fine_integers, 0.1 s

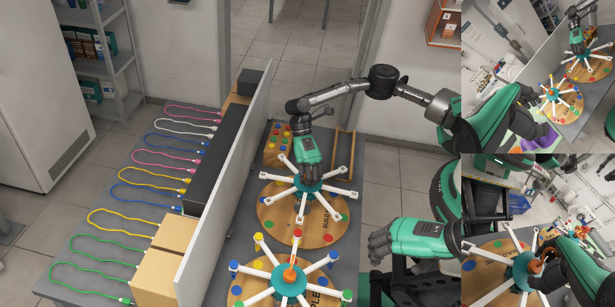R 456 -55 168, -2 3 -100, -56 83 4, 42, tips 15 18 124, 21 75 125, 4 76 125, -13 76 122, -28 77 110. L 267 355 417, 0 0 -100, -94 35 0, 46, tips 15 -16 125, 21 -77 126, 4 -77 125, -12 -78 122, -28 -80 109. Base. Camera 451 790 1023, 22 -70 -68, -96 -29 -1
45591,-5474,16827,9080,-29938,-546,4212,1522,1836,12426,2075,7537,12536,352,7558,12511,-1270,7568,12163,-2753,7732,10957,26709,35512,41695,-17892,25805,-14,4564,1526,-1630,12450,2092,-7682,12563,416,-7708,12535,-1236,-7778,12166,-2767,-7966,10922,0,0,0

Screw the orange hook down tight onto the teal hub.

45622,-5359,16824,16421,-26632,-329,4207,1515,1813,12423,2076,7574,12535,353,7562,12507,-1266,7510,12158,-2749,7749,10956,26689,35514,41689,-17895,25814,-20,4623,1534,-1618,12450,2095,-7665,12562,413,-7634,12538,-1239,-7759,12163,-2758,-8017,10927,0,20,5
